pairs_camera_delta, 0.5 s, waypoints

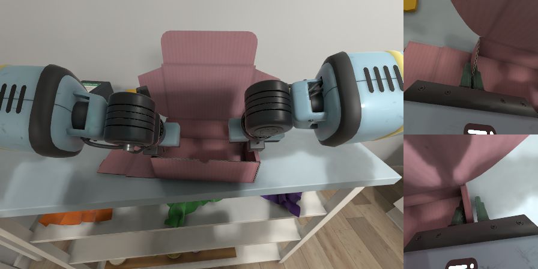R 128 18 465, 12 28 95, 99 -3 -11, 22. L -101 19 460, 3 19 98, 100 3 -4, 2. Base. Head 0 40. Camera 334, 0 -77 -64

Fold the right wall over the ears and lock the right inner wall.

R: position x=-4 y=+2 z=+3 rotation rx=-0.7 ry=-3.3 rz=+4.9 grip=-6 | L: position x=+0 y=+3 z=+4 rotation rx=+0.1 ry=+0.1 rz=+0.1 grip=+1 | base forward=+0 left=+0 turn_left=+0.0
